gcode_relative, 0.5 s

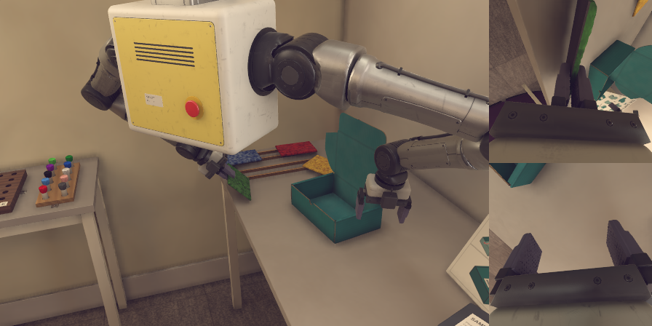R 248 -338 952, 11 18 -98, 48 -87 -11, 94. L 347 209 875, 43 -56 -70, 43 -56 71, 7. Base. Camera -692 -620 1565, 72 53 -44, 57 -82 -6

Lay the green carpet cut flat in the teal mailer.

T2 G91 G1 X1.8 Y-3.0 Z20.4 A0.0 B0.0 C0.0 S0.0
